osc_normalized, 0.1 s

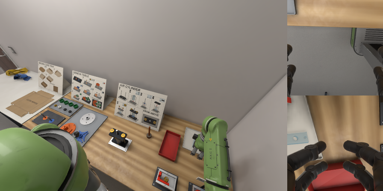R 473 -148 125, -1 -1 -100, -98 19 1, 26, tips 18 -21 147, 18 21 146, -18 20 146, -18 -20 146. L 153 445 170, 0 0 -100, 0 -100 0, 126, tips 18 74 147, 18 -74 147, -18 -74 147, -18 74 147. Base. Camera 109 34 788, 69 30 -66, 40 -92 0

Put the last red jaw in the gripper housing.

[0.104, -0.106, -0.007, -0.002, -0.002, -0.036, 0.60, 0.000, 0.000, 0.000, 0.000, 0.000, 0.000, 0.000, 0.000, 0.000, 0.000, 0.000, 0.000, 0.000, 0.000, 0.000, 0.000, 0.000, 0.000, -1.00, 0.000, 0.000, 0.000, 0.000, 0.000, 0.000, 0.000, 0.000, 0.000, 0.000, 0.000, 0.000, 0.000, 0.000, 0.000]
